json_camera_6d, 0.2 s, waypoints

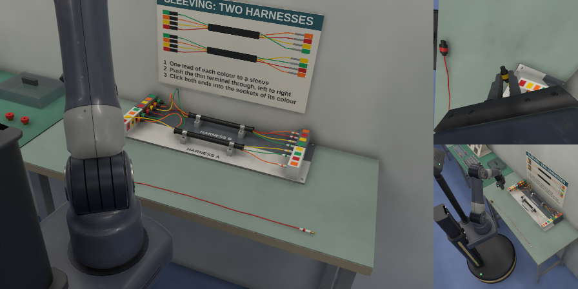R -324 -77 1170, -2 77 64, -35 -61 71, 15. Base. Camera 691, 6 -83 -55
{"arm": {"position": [-0.324, -0.077, 1.170], "rotation": [-0.938, 0.204, -0.279, -0.345, -0.609, 0.714], "gripper": 0.015}, "base": [0.000, 0.000, 0.000]}

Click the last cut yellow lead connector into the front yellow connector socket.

{"arm": {"position": [-0.282, -0.077, 1.178], "rotation": [-0.960, 0.226, -0.168, -0.280, -0.700, 0.657], "gripper": 0.000}, "base": [0.000, 0.000, 0.000]}
